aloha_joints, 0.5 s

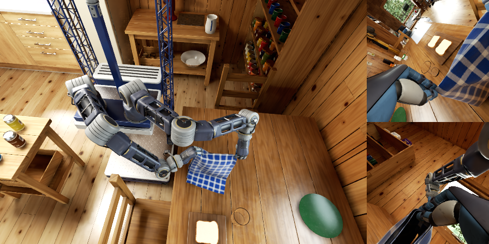R joints -37 74 30 77 -89 -62 27, 406 499 250, -44 73 -53, -26 47 85, 0, tips 14 33 105, 18 44 106, 3 41 107, -11 38 102. L joints 44 82 -80 78 -68 -101 60, 410 689 236, 0 0 -100, -100 0 0, 0, tips 12 -36 104, 18 -44 106, 4 -34 103, -10 -38 102. Torso joints 617. Camera 866 434 1116, -59 -3 -81, -9 100 2
[0.762, 1.428, -1.401, 1.369, -1.188, -1.769, 1.051, 0.00, 0.012, -0.036, 0.104, 0.018, -0.044, 0.106, 0.004, -0.034, 0.103, -0.010, -0.038, 0.102, -0.638, 1.296, 0.527, 1.342, -1.546, -1.083, 0.475, 0.00, 0.014, 0.033, 0.105, 0.018, 0.044, 0.106, 0.003, 0.041, 0.107, -0.011, 0.038, 0.102, 0.617]

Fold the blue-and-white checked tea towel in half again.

[0.863, 1.523, -1.347, 1.399, -1.158, -1.772, 0.891, 0.00, 0.019, -0.074, 0.077, 0.015, -0.018, 0.090, 0.005, -0.026, 0.098, -0.010, -0.038, 0.102, -0.699, 1.358, 0.554, 1.461, -1.455, -0.958, 0.100, 0.00, 0.020, 0.076, 0.076, 0.015, 0.015, 0.089, 0.005, 0.025, 0.097, -0.011, 0.039, 0.102, 0.617]
